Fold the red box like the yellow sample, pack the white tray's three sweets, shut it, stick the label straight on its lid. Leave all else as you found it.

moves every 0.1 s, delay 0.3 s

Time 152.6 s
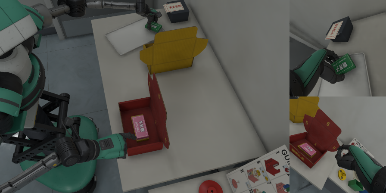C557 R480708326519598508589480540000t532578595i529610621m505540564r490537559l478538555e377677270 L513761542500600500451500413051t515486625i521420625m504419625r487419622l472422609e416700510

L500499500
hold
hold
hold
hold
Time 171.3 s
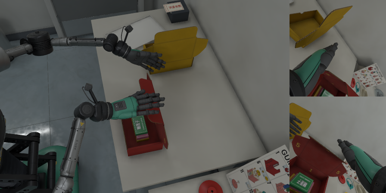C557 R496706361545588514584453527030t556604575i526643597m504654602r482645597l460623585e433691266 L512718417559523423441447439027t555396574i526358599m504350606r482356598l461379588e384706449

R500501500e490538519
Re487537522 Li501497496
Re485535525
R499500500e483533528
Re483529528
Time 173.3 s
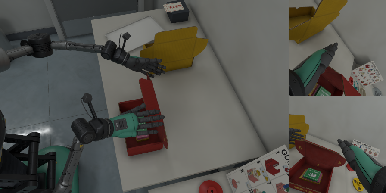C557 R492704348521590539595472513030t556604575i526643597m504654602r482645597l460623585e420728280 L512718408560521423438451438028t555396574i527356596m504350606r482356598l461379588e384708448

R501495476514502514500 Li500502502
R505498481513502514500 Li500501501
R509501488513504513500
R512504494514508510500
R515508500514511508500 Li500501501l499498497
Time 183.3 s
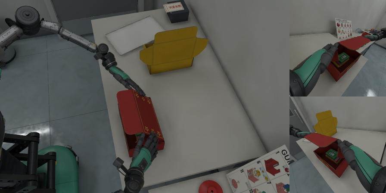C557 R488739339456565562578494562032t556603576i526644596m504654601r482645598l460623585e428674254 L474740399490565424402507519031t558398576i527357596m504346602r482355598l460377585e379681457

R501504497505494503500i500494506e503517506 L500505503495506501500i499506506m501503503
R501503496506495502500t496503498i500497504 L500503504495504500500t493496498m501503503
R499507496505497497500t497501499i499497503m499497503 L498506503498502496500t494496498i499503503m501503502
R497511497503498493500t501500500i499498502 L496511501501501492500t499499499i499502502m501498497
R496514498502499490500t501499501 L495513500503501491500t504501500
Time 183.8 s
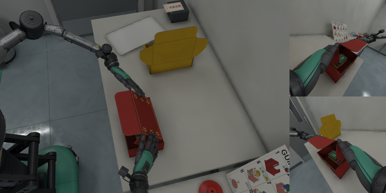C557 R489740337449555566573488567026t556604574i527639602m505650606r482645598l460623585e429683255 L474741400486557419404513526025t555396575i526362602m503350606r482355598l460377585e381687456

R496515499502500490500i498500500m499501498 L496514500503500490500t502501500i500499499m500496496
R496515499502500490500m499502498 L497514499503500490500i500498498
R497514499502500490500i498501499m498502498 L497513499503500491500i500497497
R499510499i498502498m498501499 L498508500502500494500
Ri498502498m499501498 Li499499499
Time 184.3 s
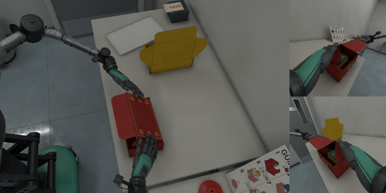C557 R488745337456559568569474567026t556604574i527639602m505650605r482645598l460623585e428688253 L473747400495561421408527527027t556396574i527361602m504347602r482355598l460377585e379691457

R500502500500500500500i498502498m499501499 Li499499499
Ri499501498m499501499 Li499499499
Ri499501498 Li500499499
L500500500
Ri500500501
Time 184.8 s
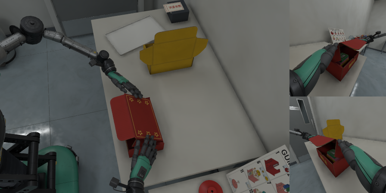C557 R487749337461561569567467567030t556604574i526643597m504653602r482645598l460623585e427691251 L472750400499563422410533528029t556396574i526357598m504347602r482355598l460377585e377694457

Rm500499501 L501498501501502502500i500500499
Ri501499501 L502493502504506507500
Ri501500500 L503489504506509510500
L503488505507510511500r500499499
R501491499500502498500i501500500 L504490504508510510500i500500501
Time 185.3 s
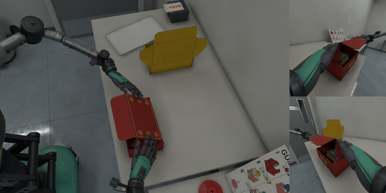C557 R487749337461561569567467567031t556604574i526645596m504654601r482645598l460623585e427691251 L473749401496563423410531530029t556396574i526357597m504347602r482355598l460377585e378694457

R503476496501506493500i501500500m500499501 L505492503508509508500r501499499
R499470499501509488500i501499501 L506496501508508505500
R490477508499510486500i500499501 L507501498508506502500
R483485516497511486500m500501500 L508505497508505500500r500502501
R481489518497512486500 L509507497508505499500t499500500r500502502
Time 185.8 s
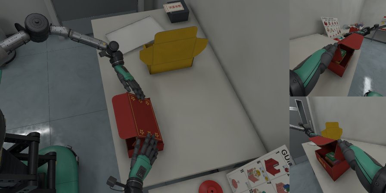C557 R489743336469563571568462563030t556604574i527645595m504653602r482645598l460623585e425689248 L474744404473570434413511547030t556396574i526356597m504346601r482352595l460377585e387686451

R482491518497512486500 L507506498506504499500t499500501r500501500
R482492518496511486500m500501499 L503504498t498500501i500499499r500502502
R481492518496511486500m500501498 L500503499502501500500
R480493516496511486500 Li500501500r500500501
R481493513494510489500 Li500501501
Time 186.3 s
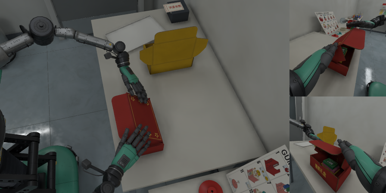C557 R481736344501570571568448551030t556604574i527644597m504654602r482645598l460623585e416689235 L478746403469578445417506555030t557396574i527356597m504346601r483354596l460377585e395685445

R482492511491508495500m500501498 Lt498500502r500501502
R480492511488506500500e509489505 Lt499500502
R478494511485504504500e514482508 Lt498500501r500502502
R476496510483503506500 Lt498500501m500501501
R475495510482503507500 Lr499502501
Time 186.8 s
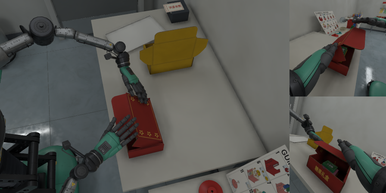C557 R472732351525576559567442546029t556604574i527644597m504651605r482645598l460623585e411701233 L478746403469578446417506555030t556396574i527356596m504346601r483354597l460377585e395685445

R474495510482503507500
R474494511482503506500 Lt500500501
R475495513482503506500 Lt499500501m501500501
R475496516482503507500 Lr500501501
R478501522486503505500e523487543 Lt499500500
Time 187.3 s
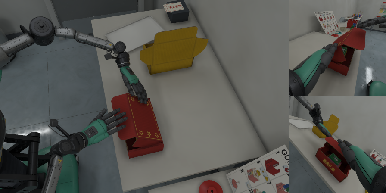C557 R459730356519593532575466556029t556604574i527644597m504651605r482645598l460623585e419692240 L478746403469578446417506555029t555396575i527356597m504347602r482355596l460377585e395685445

R484510530492502503500 Lm500502502
R491513527 Lm500503503r500500501
R497507514499500500500 Lm499502502
Rm500502497 Lt499500501m499500500r499502503
R500500500m501503496 Lt498500501m499500499
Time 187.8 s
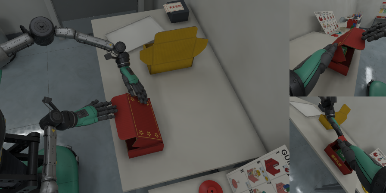C557 R448732366511599508580486559029t556604574i527644597m504651605r482645598l460623585e431687260 L478746403469578446417506555029t555396574i527356597m505346602r482355596l460377585e395685445

Lt499500501m499500499r500503503
Rm500503496
Lm500500501
R500500499
R501500499m500503496
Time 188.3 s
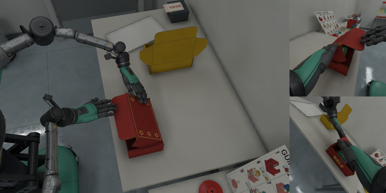C557 R447733368511599508580486559029t556604574i527644597m504651605r482645598l460623585e433688264 L478746403469578446417506555030t555396575i527356597m504346601r482355597l460377585e395685445

Rm500503495 Lt499500500r500502503
Rm500503495 Lt500499500
Rm500503494 Lm500500499
Rm500503495 Lm500499499r500503503
R500502500m500501498
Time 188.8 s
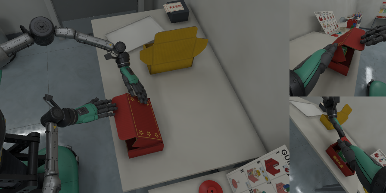C557 R448733368511599508580486559029t556604574i527644597m504651605r482645598l460623585e433688264 L478746403469578446417506555030t555396575i527356597m504346602r482355597l460377585e395685445

R501511499 L498502499500500499500t500500501m500501501
R503522499 L498503499500500498500m500501500
R505527499m500499502 L498504500501500498500m500501500
R507527500e499510500 L498505500501500497500m500501500
R511524501 L498505500501500496500t501500500m500500501
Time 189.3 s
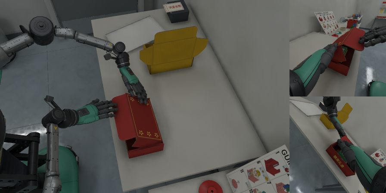C557 R448736368511599508580486559031t556604574i527644597m505654600r482645598l460623585e432689264 L478747403471579446417507555030t555396574i527356597m504346602r482355597l460377585e395685445

R515520503m498499501 L498505500501500496500
R517515504 L499504499501500497500
R517510504m497498502 Lt498499500r500503504
R511506503m497497503 Lt496499500
Rm496497503 L500501500
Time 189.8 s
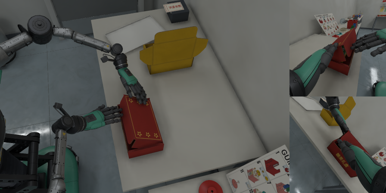C557 R453748369512599509579485559031t556604574i527644597m506656599r482645598l460623585e432694264 L478749403476582447417511555030t557396575i527356597m504346602r482355597l460377585e392685447

R502500500 Lt501501500
Lt502501500r500504504
Rm499499501 L499502500501501500500
R500501500m499500500 L499506500502501496500t501500500
R499503499 L498511499503500491500t500499500m500501501r500503503
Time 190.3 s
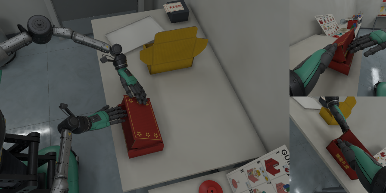C557 R457750370512599509579485559029t556604574i527644597m503652604r483645598l460623585e432696265 L478749403477582447417512555030t554396574i527356597m504346602r482355597l460377585e392685448

R497504499 L498514499503500489500m500501500
R497504499m500501499r498501498 L497515499504500489500t500501501m500499498
R497504499 L498515499504500488500t501502502i500500499m500500499
R496504499m501503497r498503497 L499515500504500488500
R493503498r498502498 L499516500504501489500t500501503i500501500m500501501
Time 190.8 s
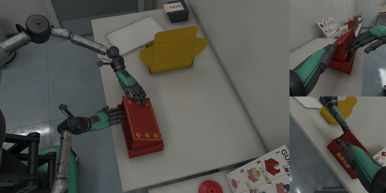C557 R455752369511599508580486559028t556604574i527644597m503650605r483643599l460623585e432697265 L478753403490586451420523556029t555395573i527356596m504346601r483355597l460377585e388687451

R492503498m501504496r499503497 L499515500504501489500i500500501m500500501
R495501499m500504496r499504496 L499511500503500493500
Lt501502503
Rm499503496r499503496
Rm499504495r499503496 Li500500499
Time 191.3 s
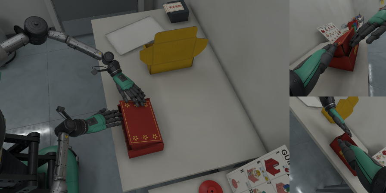C557 R452755368511599508580486559029t556604574i527644597m505652604r482644599l460623585e431698265 L478759403507589455426535557029t555395574i527356596m504346601r482355597l460377585e384692454

Rm499503496 Lt502502502i500500499
R501495498r499503495 Lt502502502i500501500
R499484484m499504494r499503495e497488483
R498472471r499503496e493480469 Lt502502502
R504468469m498502496r499503497 Lt502502502
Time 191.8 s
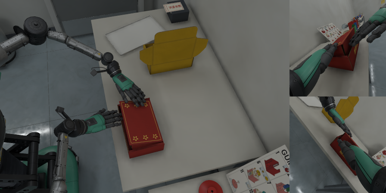C557 R452755368511599508580487559030t556604574i527644597m505653603r482645598l460623585e431699265 L478759403508589455426535557029t556396574i527356596m504346602r482355598l460377585e383692454

R511475478m499499501r501499502 Li500499500r500502503
R522492492m500497504r501497504 Lt502502501
R527510503r501497504 L500500502501501500500
R519520505 L499488513502501496500t501501501r500501501
R507523502 L498475526502500493500t501501500r500501501
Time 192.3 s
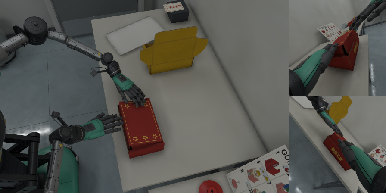C557 R454744357512599509580486559031t556604574i527644597m504655599r482647594l460623585e428691253 L478760403508589456426535557030t556397575i527356596m504346602r482355597l460377585e383692454

R500520500 L491468536501498492500t499499499
R498519499e500506502 L483470539500496492500t499498499r500499499
R499516499i499499501 L476477540499494489500
R500514500m501499502 L472483539498492485500t499499499
R500509500i499499501m500498503 L470485538497490483500
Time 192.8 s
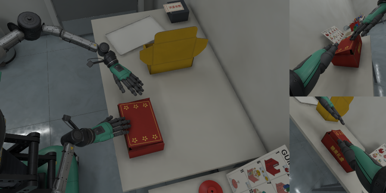C557 R461753358512599509580485559031t556604574i527644596m504654601r482645597l460623585e428696254 L476750415517589458429540557031t557397575i527356597m504346602r483356599l460377585e377689458

R500501499 L469486538497490483500
R500483496500499501500 L469486537497490484500
R500468489499498501500m500497503 L469486537497490484500r500500499
R503468474499495500500m500499500 L469486537497490483500
R507478460500493500500m500501499e479480460 L469486537497490483500
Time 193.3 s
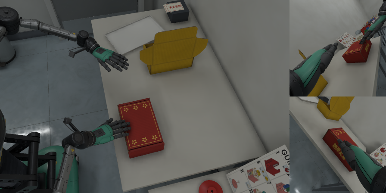C557 R461757358512599509580485559030t556604574i526643597m505654601r482645597l460623585e428697255 L462741435547578459435562544030t556396574i527356597m504347602r483355598l460377585e350689466

R510485451500492501500e472481456 L470486537498490483500
R510486450500491501500e468483458 L473488534498491484500
R510487451500490501500 L483494522498494490500
R510488454500491501500 L494499509499498496500
R508492471500495500500 Lr500500501
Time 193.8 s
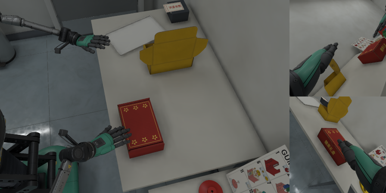C557 R464744340511599509573486567030t556604574i526643597m504654602r482645597l460623585e420688239 L447732455575558468450581530030t556396574i527356597m504347602r482355597l460377585e331683466

R503497489
hold
hold
hold
Lr500500499
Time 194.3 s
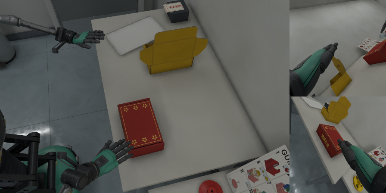C557 R467740324510599511566485574030t556604574i526643597m504653602r482645597l460623585e407684227 L445731459579553470454585527030t556396574i527356597m504347602r482355597l460377585e328682466

L500499499
L500500499
hold
hold
Lt503502501i500502502r500500501
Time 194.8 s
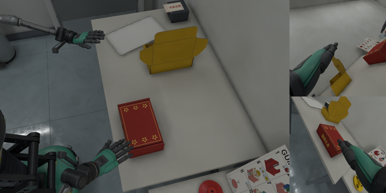C557 R467740325510599511566486574030t556604574i526643597m504653602r482645597l460623585e407684227 L445731459579553469454585527030t556396574i527356597m504347602r483355597l460377585e329682466

Lt518519511i498510510m500507506r500502503
Lt521548530i497518517m500517514r502511511l502503504
Lt499575543i496526520m500530519r503518515l505507508
Lt456588539i496525516m500538516r504526518l509513513
Lt442569520i497519510r503525513l510515513
Lt460537504i499511505m500515503r502519508l506510508
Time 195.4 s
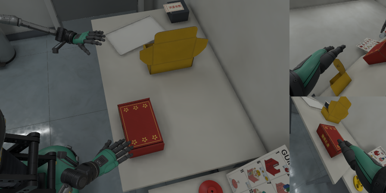C557 R467740325510599510566486574030t556604574i526643597m504653602r482645597l460623585e407684227 L445731459579553469454585527048t577427595i524370610m504359613r484362605l461379587e329682466

Lt484518497i500505502m500504500l503506504
Lt491507498
Rt500500501i501499502m500499501
Rt501494507i502493507m500478516r500491508l500499502
Rt495488513i502481517m500423521r503449524l503477516
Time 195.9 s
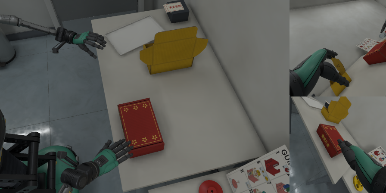C557 R467740325510599510566486574030t556604574i526643597m504653602r482645597l460623585e407684227 L445731459579553469454585527096t521510624i521394624m504394625r487392621l471395602e329682466

Rt487483516i502475519m501394483r506404502l512433513
Rt476482512m501418446r507409453l517419478
Rt479490507i501491505m501467448r506449442l512446455
Rt486494501i500496502l507484460
Rt494493497i499493503m500500493r500500491l503499486
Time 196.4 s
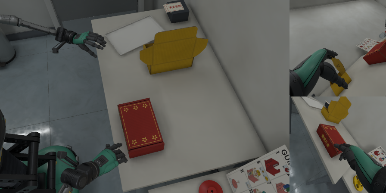C557 R467740325510599510566486574000t553585592i529621616m505554607r486564613l469572603e407684227 L445731459579553469454585527096t515512623i521395624m504393625r487393622l472396602e329682466

Rt501493498m500501494r500501495l501501495
Rr500502496l501500497 B500502499
Rt499497500 B502508497
Rl500500499 B504517494
B506527492
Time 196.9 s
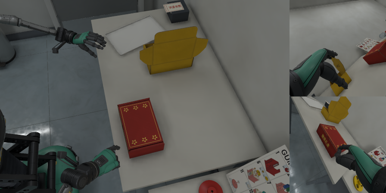C557 R467740325510599510566486574000t533580595i529611621m505540565r490537561l478537556e407684227 L445731459579553469454585527096t515512623i521395624m504393625r487393622l472396602e329682466

B507536489
L500501503 B509544486
R500499502 B510551483
B512556482
B513561480
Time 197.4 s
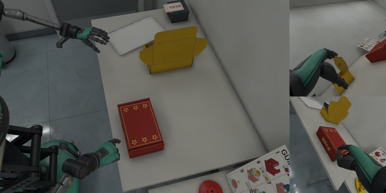C557 R467740334510599510568486572000t532578595i528610621m505540564r491538559l478537555e405684236 L449731469578553467455585529096t515512623i521395624m504393625r487393622l472396602e332682476

B514565479
B515568478
B515568478
B515568478
B514567478
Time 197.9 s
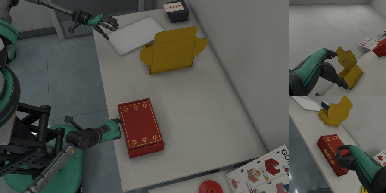C557 R468740357511599510573486567000t532578595i528610621m505540564r491538559l478537555e399684262 L459731493576553462457585532096t515512623i521395624m504393625r487393622l472396602e343682508

B514564479
B513560480
B512555482
B510549484
B509541487
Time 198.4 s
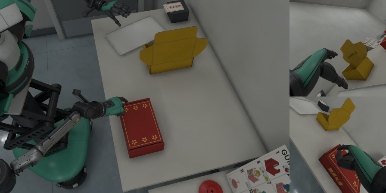C557 R471740383511599508578486561000t532578595i528610621m505540564r491538559l478537555e395684294 L473731519572553456460585535096t515512623i521395624m504393625r487393622l472396602e358682543

B507533489
B505525492
B503516495
hold
hold
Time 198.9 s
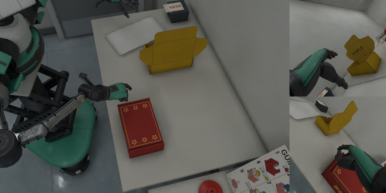C557 R474740399512599508581486557000t532578595i528610621m505540564r491538559l478537555e394684316 L484731535570553452461585537096t515512623i521395624m504393625r487393622l472396602e371682566

hold
hold
hold
hold
L507504505499495500500t500497501i500501500m500501500r500504500l500502502
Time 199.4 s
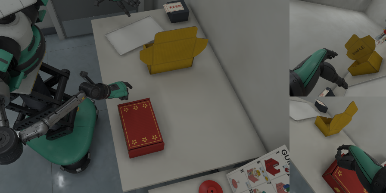C557 R474740400512599508581486557000t532578595i528610621m505540564r491538559l478537555e394684320 L485731536570553452462585537096t515512623i521395624m504393625r487393622l472396602e373682570

L513507510499490499500t500493502i500503501m500502500r500507500l500504503
L517509512499488499500t500497501m500503500r500502500l500501501
L517509513499488499500t500495500i500502500m500506500r500504500l500503502
L517510513499488499500t500496500r500505500l500503502
L517510513499487499500t500494499i500503499m500507500r500507500l500505503
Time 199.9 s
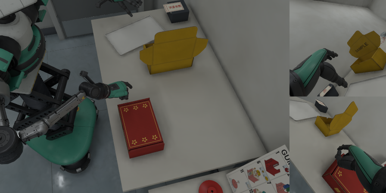C557 R474740401512599508581486557000t532578595i528610621m505540564r491538559l478537555e394684320 L488733540574552458459585533096t515508624i521399626m504395625r488398622l472399604e374683570

L517509512499487499500t500496500i500505499m500506501r500505500
L517509513499488499500t500495500i500506498m500507500r500505500l501506502
L517509513499488499500t500494500i500507499r500505500l501507503
L517509513499487499500i500503500m500506500r500505500l500508502
L517509512499487499500t500495500i500506500m500505500r500505500l500506501
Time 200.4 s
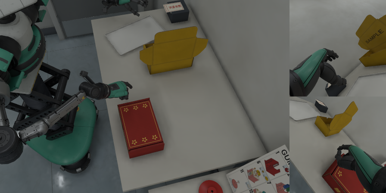C557 R475740401512599508581486557000t532578595i528610621m505540564r491538559l478537555e394684320 L498738547583550474455587521080t515501624i521407626m504404625r488405622l472404606e380687569

L517509512499488499500t500495500m500507500r500507500l500506500
L517509512499488499500t500495500i500505500r500505500l500505500
L517509513499488499500t500493500i500505500m500507500r500507500l500506500
L517509512499487499500t500495500i500505500l500505500
L517508512499487499500t500494500i500507500m499507500r500507500l500506500
